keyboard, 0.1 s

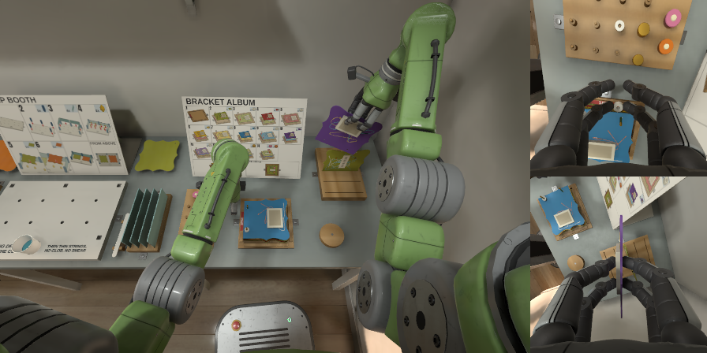R 248 476 491, -21 98 7, 31 0 95, 2, tips 19 -8 146, 18 10 146, -18 9 146, -18 -8 146. L -124 718 351, -15 99 -5, -9 3 100, 11, tips 18 13 147, 18 -13 147, -18 -14 147, -18 14 147. Base. Head -5 57. Camera 796, 0 84 54, 100 0 0

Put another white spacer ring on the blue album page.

R> x2 L> d2 w3 i1 e1 l1
